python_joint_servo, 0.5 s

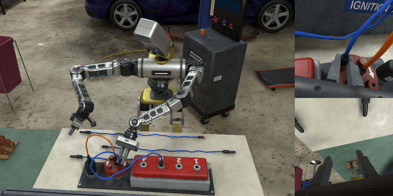R joints 91 78 -102 106 58 -97 -60, 387 -510 148, -1 -56 -83, 100 -1 0, 52. L joints 85 -16 -109 52 39 -45 80, 612 -192 150, 77 -31 -56, -37 -93 1, 14. Torso joints 403. Base. Camera 1490 17 1185, -81 -6 -58, -6 100 -2
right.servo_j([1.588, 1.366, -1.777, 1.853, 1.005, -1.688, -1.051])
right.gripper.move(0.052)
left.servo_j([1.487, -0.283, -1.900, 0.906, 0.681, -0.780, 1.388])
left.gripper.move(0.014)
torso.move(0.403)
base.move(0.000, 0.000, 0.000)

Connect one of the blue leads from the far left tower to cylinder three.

right.servo_j([1.584, 1.355, -1.779, 1.841, 1.002, -1.688, -1.052])
left.servo_j([1.432, -0.314, -1.910, 0.819, 0.694, -0.741, 1.345])
left.gripper.move(0.000)
